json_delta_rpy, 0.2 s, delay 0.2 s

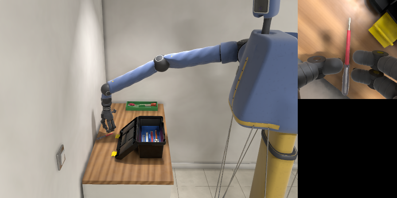R 1015 -251 48, 1 1 -100, -76 65 0, 12, tips 0 -18 159, 15 17 160, -15 17 160. Base. Camera 475 1442 1061, 12 -91 -39, -99 -14 1

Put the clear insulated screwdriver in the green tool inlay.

{"arm": {"position": {"x": 3.1, "y": 1.2, "z": -17.5}, "rotation": {"roll": -0.3, "pitch": 0.2, "yaw": 0.5}}}
